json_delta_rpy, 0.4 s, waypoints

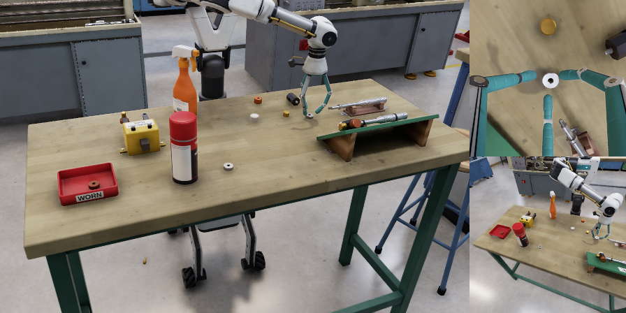R 428 239 1020, 1 0 -100, -53 85 -1, 41, tips 0 -27 200, 23 13 199, -23 14 199. Base. Camera 1678 -504 1714, -79 29 -54, 33 94 3

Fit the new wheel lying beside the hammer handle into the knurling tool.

{"arm": {"position": {"x": -3.3, "y": 4.9, "z": -19.1}, "rotation": {"roll": 0.4, "pitch": 0.4, "yaw": 0.0}, "thumb": {"thumb_x": 0.0, "thumb_y": -0.2, "thumb_z": 0.0}, "index": {"index_x": 0.3, "index_y": 0.1, "index_z": 0.1}, "middle": {"middle_x": -0.2, "middle_y": 0.2, "middle_z": 0.1}}}
